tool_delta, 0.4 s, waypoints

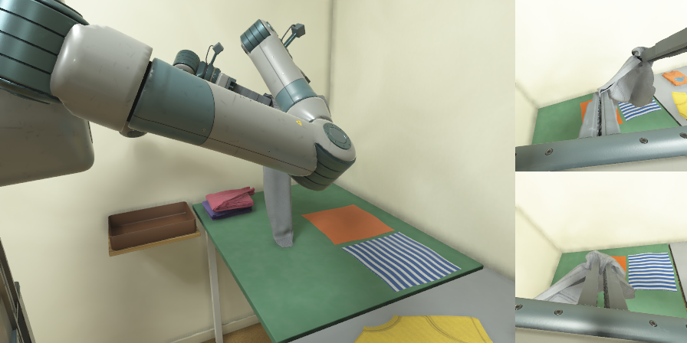R 153 136 975, 57 62 54, 37 39 -84, 10. L 21 147 1082, 88 44 17, 19 -1 -98, 3. Base. Camera 1414, -1 33 94, 100 3 0

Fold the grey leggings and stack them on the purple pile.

R498500485499500500530 L518512514500501500497 B500500500
